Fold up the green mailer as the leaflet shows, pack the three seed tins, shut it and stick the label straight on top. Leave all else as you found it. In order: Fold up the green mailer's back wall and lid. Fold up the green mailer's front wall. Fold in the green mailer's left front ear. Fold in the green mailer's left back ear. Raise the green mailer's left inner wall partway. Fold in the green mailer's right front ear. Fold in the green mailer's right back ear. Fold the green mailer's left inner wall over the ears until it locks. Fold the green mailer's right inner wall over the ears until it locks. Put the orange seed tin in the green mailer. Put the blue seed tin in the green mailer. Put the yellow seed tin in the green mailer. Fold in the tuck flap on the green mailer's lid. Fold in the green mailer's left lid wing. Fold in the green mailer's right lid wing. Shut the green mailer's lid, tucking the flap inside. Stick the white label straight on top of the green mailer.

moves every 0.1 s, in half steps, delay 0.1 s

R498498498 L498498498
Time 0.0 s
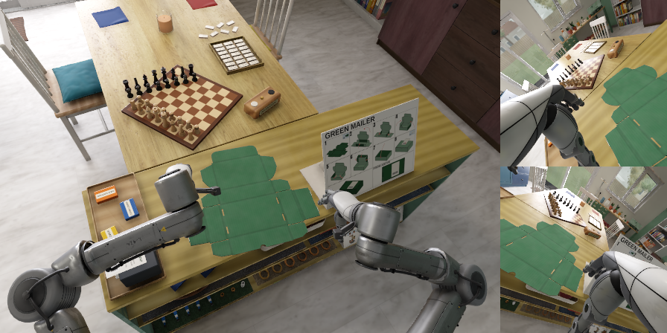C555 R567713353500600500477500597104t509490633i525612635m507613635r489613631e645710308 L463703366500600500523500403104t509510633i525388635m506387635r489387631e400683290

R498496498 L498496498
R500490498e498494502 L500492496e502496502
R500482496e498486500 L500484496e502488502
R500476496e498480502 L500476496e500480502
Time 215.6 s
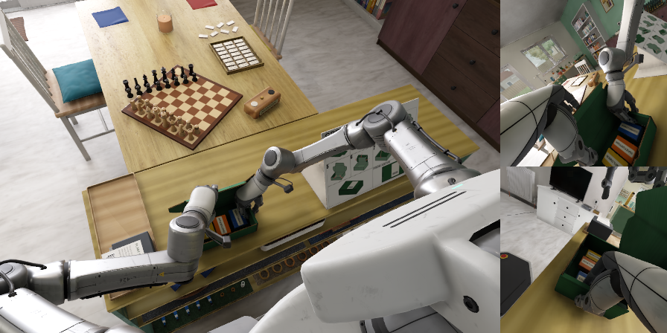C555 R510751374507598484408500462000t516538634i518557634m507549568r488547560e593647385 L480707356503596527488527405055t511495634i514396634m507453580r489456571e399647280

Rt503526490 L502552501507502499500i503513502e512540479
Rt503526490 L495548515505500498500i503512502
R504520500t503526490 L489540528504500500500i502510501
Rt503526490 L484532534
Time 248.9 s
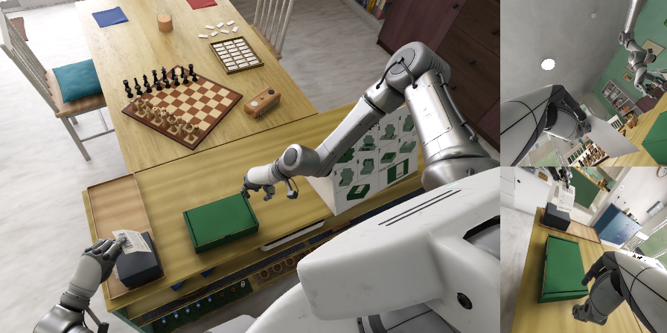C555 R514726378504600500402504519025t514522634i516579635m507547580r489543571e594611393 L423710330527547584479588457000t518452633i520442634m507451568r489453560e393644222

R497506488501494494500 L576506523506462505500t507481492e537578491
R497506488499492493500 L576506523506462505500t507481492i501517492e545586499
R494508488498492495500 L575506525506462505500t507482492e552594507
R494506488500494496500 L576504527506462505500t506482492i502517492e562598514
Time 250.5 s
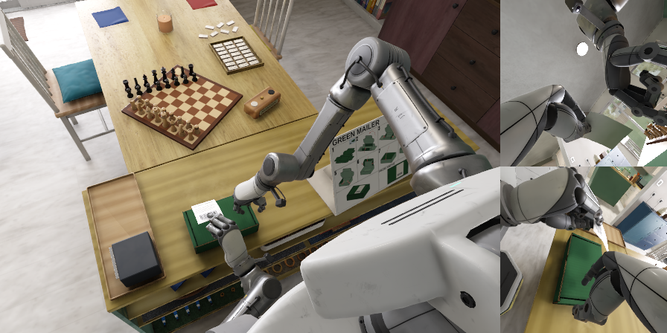C555 R510733369521598501402521499025t514522634i516579635m507547580r489543571e570608392 L481717353430528565510595471000t518452633i518441634m507451568r489453560e465708243

R499518497 L543532516t507482492e537504533
R499518497 L531532510t507482492e532502526
R501516498 L515530505t507482492
R502518496 L505532503t507482492
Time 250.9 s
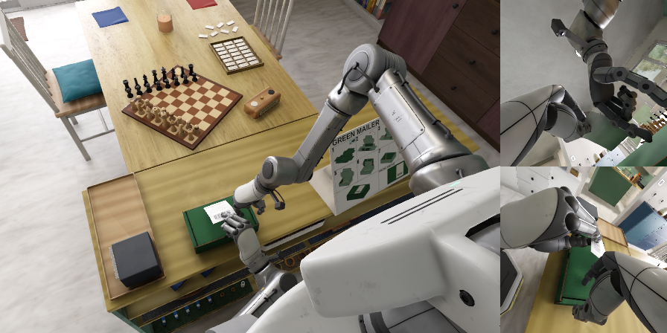C555 R510737369520598500402520498025t514522634i516579635m507547580r489543571e571613392 L490724356429527565510595471000t518452633i518441634m507451568r489453560e473709250

R500516496 L502530501t507482492
R500512496 L500518500t507482492i503517493
Lt507482492
Ri500504501 L499500497t507482492
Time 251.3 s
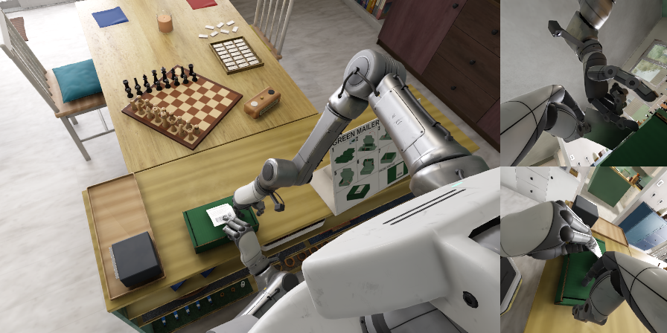C555 R509739369519598501402519498023t514522634i516576634m507547580r489543571e572615392 L491729357429527565510595471000t518451633i519441635m507451568r489453560e475708252

Lt507483492i501518492
Ri500506502 Lt507483492
Ri500507502 Lt507483492i500519491
L498500499t508483493i499520491
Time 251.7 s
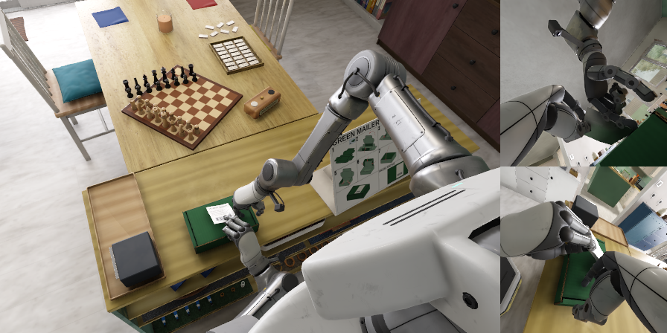C555 R509739369519598501402519498023t514522634i516576634m507547580r489543571e572616392 L491730357430528565510595471000t518451633i522440635m507451568r489453560e475708252

Ri500508502 L496500498t508483493
Ri500509502 Lt508483493
Lt509482492i501518492
Ri500510501 Lt509482492i501517492
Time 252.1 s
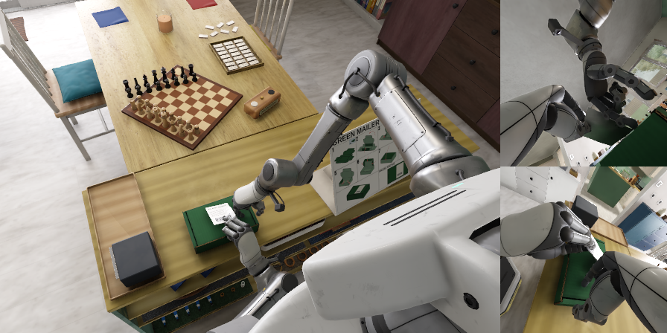C555 R509739369519598501402519498023t514522634i516576635m507547580r489543571e572616392 L490730357430528565510595471000t518451633i519441635m507451568r489453560e475708252

Ri500511501 Lt509482492i501518492
R504512495500500500500 Lt509482492
R507514494498500508500i500512501 L498496499t509482492i503516493
R509514495499498517500 Lt509482492i502517493
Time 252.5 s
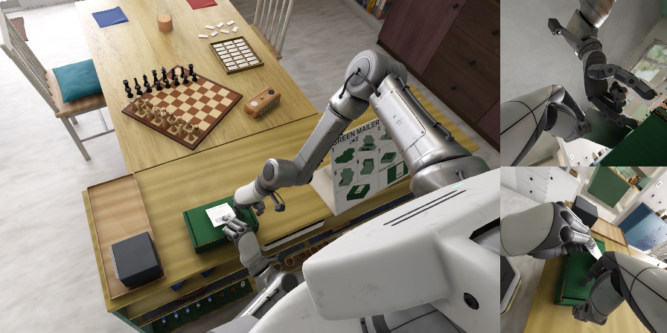C555 R509739369518598501402518499023t514522634i516576635m507547580r489543571e573616392 L490730357430528565510595471000t518451633i519441635m507451568r489453560e475708252

R512514494499498521500i500514502 L498496499t509482492
R511514496499500521500 L498496499t509482492
R509514495499500521500 L498494499t509482492i502518492
R506514496500498518500i500512501 L496496500t510482492
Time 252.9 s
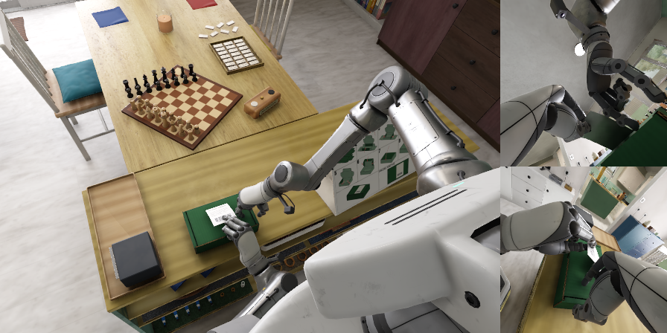C555 R511740369503600500400503498025t514522634i517579636m507547580r489543571e592628391 L490729357430528565510595471000t518451633i519440635m507451568r489453560e474708251

L493500506t510482492
Ri499508500 L493502510t510482492
R496510498 L495502506t510482492
Ri499507500 Lt510482492
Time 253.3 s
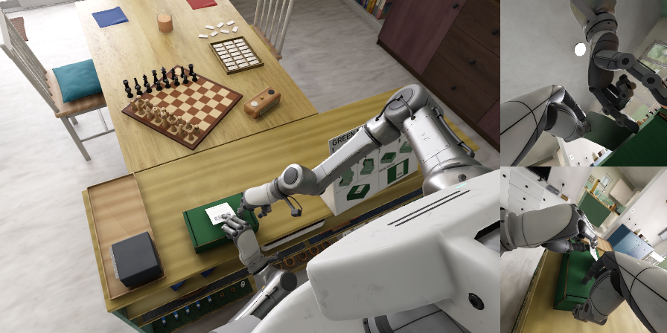C555 R511741369494600500400494497026t514522634i516582636m507547580r489543571e602636388 L490729358430528565510595471000t518451633i519440635m507451568r489453560e474708252

Ri499507500 Lt510482492
Ri500507500 Lt510482492
Ri500506501 L500500500t510482492
Ri500505501 L500504500500498500500t510482492
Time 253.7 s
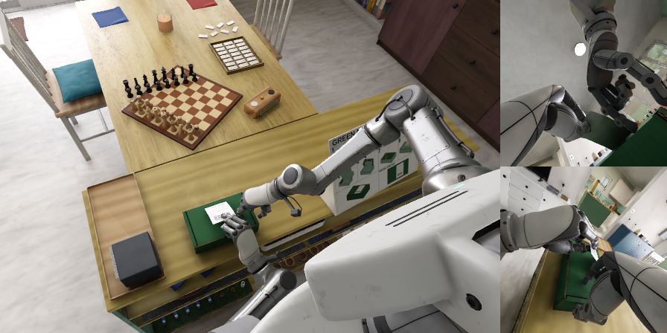C555 R511741369494600500400494497026t514522634i516582635m507547580r489543571e603637388 L490729359430528565510595471000t518451633i519440635m507451568r489453560e474708253

Ri499504501 L502512496t510482492
L503524488500498500500t510482492
Ri499504501 L505532485t510482492e511500505
L505534485t510482492
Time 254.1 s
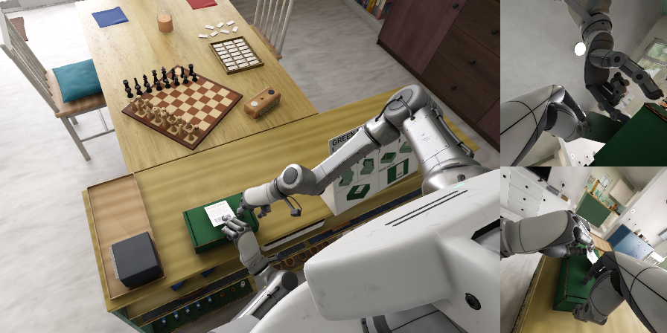C555 R511741368494600500400494497026t514522634i516581635m507547580r489543571e602637388 L490733357429527565510595471000t518451633i519440635m507451568r489453560e476708253

Ri500503501 L502528490t510482492
L501516494t510482492
Lt510482492
Ri499503500 Lt510482492
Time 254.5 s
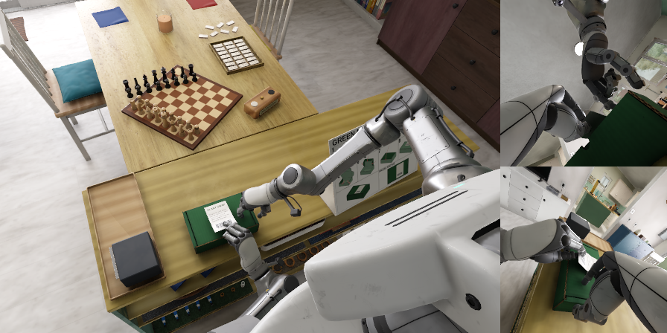C555 R511741369493600500400493497026t514522634i516581636m507547580r489543571e602637388 L491738356429527565510595471000t518451633i519440635m507451568r489453560e478708254

Lt510482492
R501506498i499502500 Lt510482492
R501500498 Lt510482492
R500494500i500501501 Lt510482492
R500488500 L499498497t510482492
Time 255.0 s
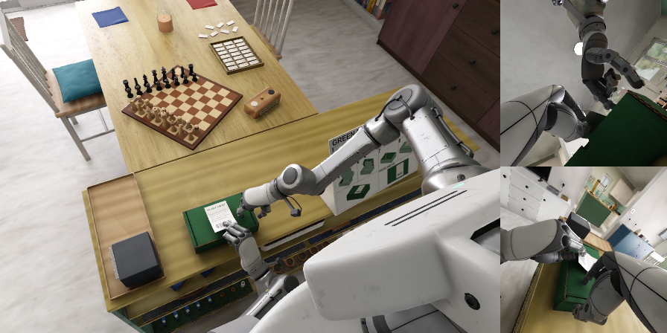C555 R511741368494600500400494497026t514522634i516581636m507547580r489543571e602636388 L491738356429528564511595471000t518451633i519440635m507451568r489453560e478709254

R497478501i500498500 Lt510482492
R491464509500502500500i500497499 Lt510482492
R475462515498506499500 Lt510482492
R448478515492514498500 Lt510482492
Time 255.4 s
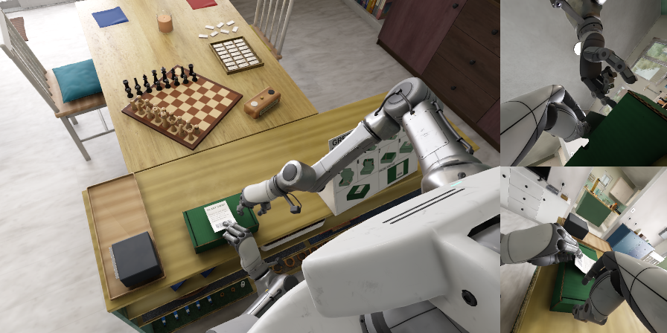C555 R510737370495600500400495498026t514522634i516581636m507547580r489543571e601631390 L491738356429528564511595471000t518451633i519440635m507451568r489453560e478709254

R429492510487522498500i500499500e432494508 Lt510482492
R422496510487524498500 Lt510482492
R425496509490524498500 Lt510482492
R426496507489524499500 Lt510482492
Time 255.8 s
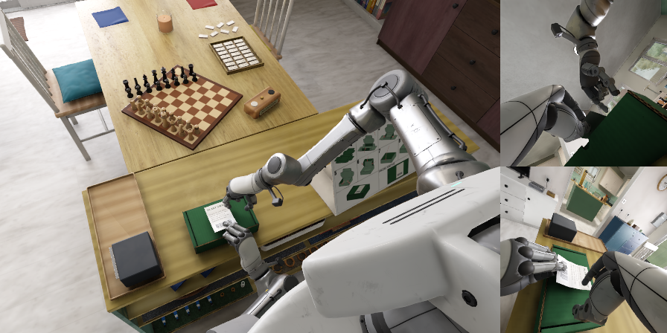C555 R498734373495600493401496511025t514522634i516579635m507547580r489543571e589629391 L491738356429528564511595471000t518451633i519440635m507451568r489453560e478709253

R436502505491520500500 Lt510482492
R453520500496512500500 Lt510482492
R473530496 Lt510482492
R489528495500502500500 Lt510482492
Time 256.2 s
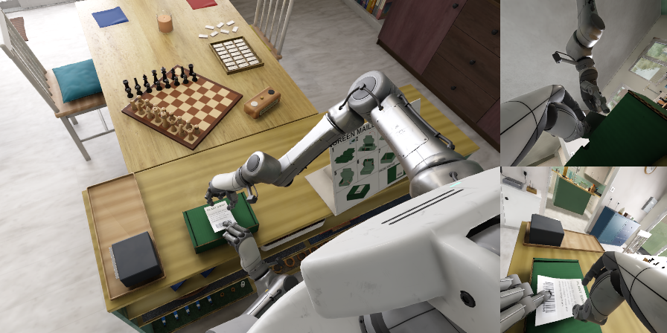C555 R485735374495599487403498525025t514522634i516579635m507547580r489543571e577631390 L491738356429528564511595471000t518451633i519440635m507451568r489453560e478709253

R499522497 Lt510482492
R501520498 Lt510482492
R502520496 Lt510482492
R502520496 Lt510482492
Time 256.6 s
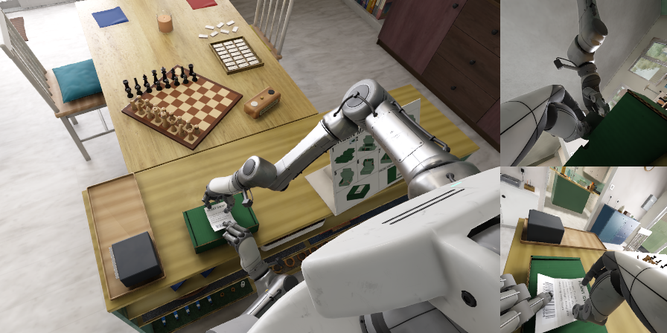C555 R483740374495599486403499526025t514522634i516579635m507547580r489543571e576635389 L491738356429528564511595471000t518451633i519441635m507451568r489453560e478709254

Rt500499501i500499500 Lt510482492
Rt500504500i501495499m500500499r500500499 Lt510482492
Rt500507500i501492499m500500496r500500497 Lt510482492
L501494498498500499500t506490496i501510496
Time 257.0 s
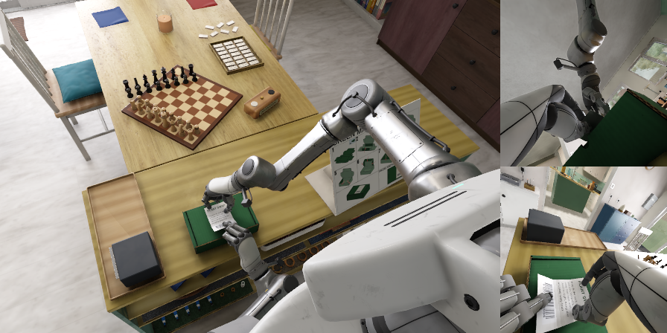C555 R483740374496599486403500526025t514521634i516578635m507547580r489543571e575634389 L491738356429528564511595471000t518452633i519440635m507451568r489453560e478709254

Rt500507499m500500496r500500497 L500492500495500497500t501499500i500501500
Rt500506500i500499500m500500497r500500497 L497488501489500495500t500501500i500499500
Rt500504500i499502500m500500497r500500497 L496486503487500494500
Ri499504501m500501498r500501498 L496484505487500494500t500499499i500498500
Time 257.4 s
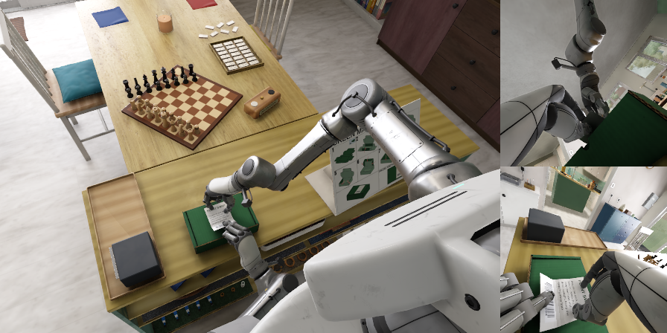C555 R483740374496599486403500526020t514523633i517572634m507547575r489543567e575634389 L491738356429532563513593466000t518455634i519440635m507451568r489453560e477709252

Rt500502500m500501500 L495484506487500494500
Rt500501500i500505501m500500502r500501501 L496486505491500496500t500500498i499495500
Rm500500503r500500502 L496488503t499508498i499491500m500502504r500502505
Rt500500501m500500503r500500503 L497490501498500499500t498511498i498491500m500503505
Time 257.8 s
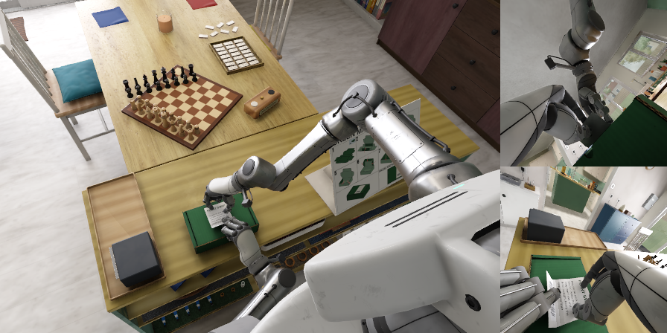C555 R483740374496599486403500526020t514524633i517572634m507548574r489544565e575635389 L490735358431540560516589458000t517459635i519438635m507451568r489453560e476709250

Ri499506501m500500503 L498490499t498510498m500501508r500501506
Rr500500502 L500492496t499506499i499498500m500500506r500501506
L501494489i500501500r500501505
Rm500500501 L503496484t500499500i499501500m499500502r500501504
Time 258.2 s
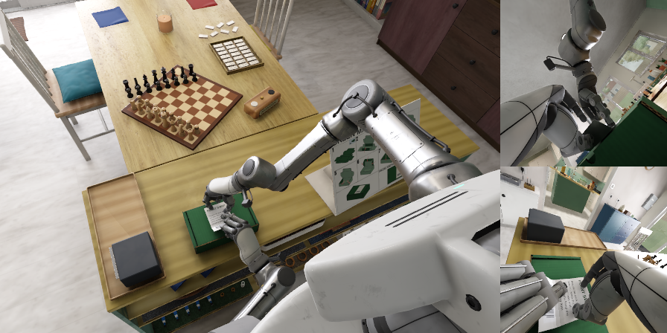C555 R483740374496599486403499526021t514524634i517573634m507547577r489544568e575635389 L490734358431541559517589458015t515472633i517429635m507454574r489455566e476709250

Rr500500501 L506496478t501497500m499500502e495500491
Rm500500501 L508496473t501495500m500500502
L509496471t501494499i500501500m500500503
Rt500499500 L511498472t501494499
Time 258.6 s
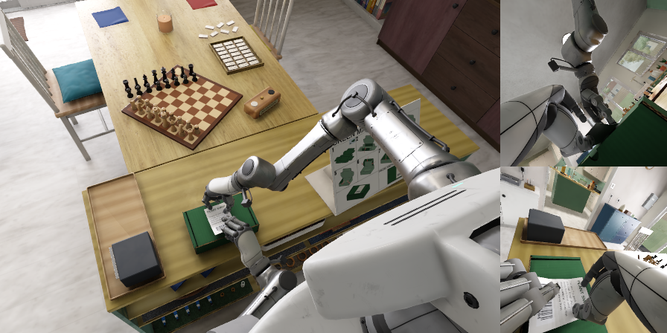C555 R483740374496599486403500526020t514524634i517575635m507547578r489544570e575635389 L491734355431541560517589458016t515473634i516429635m507454578r489456571e475709248

L511498472t501496500m500499502
Rt499497501i499503501m500500502r500499502 L509498476t501497500
Ri499504501
Rt499496501i499505501 Lt500500501
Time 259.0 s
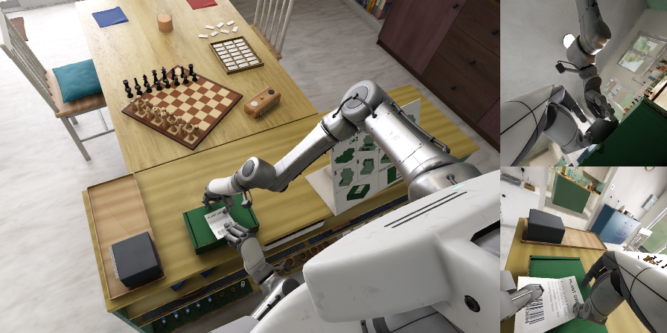C555 R483740373495599487403499526020t514525633i517576635m507547579r489544570e575635389 L493734350431541560517589458010t516468634i516430635m507453580r489456571e476709244

Lt500501501
Rt499495501i499506501
Rt499494501 L498500499t500501500
Ri499507501
